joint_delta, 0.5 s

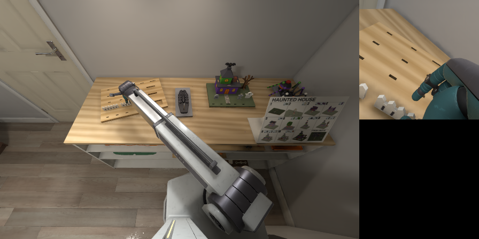R joints -42 85 205 -9 -48 31, 652 535 80, -5 17 -98, 95 30 0, 7, tips 21 27 122, 21 69 123, 5 29 74, -8 26 70, -18 29 63. Torso joints 613. Base. Head 0 57. Camera 24 173 799, 54 0 -84, 0 -100 0

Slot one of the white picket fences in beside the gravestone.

R501473504497527504499t500500500i500500500m500500500r500500498l501500502 B500500500
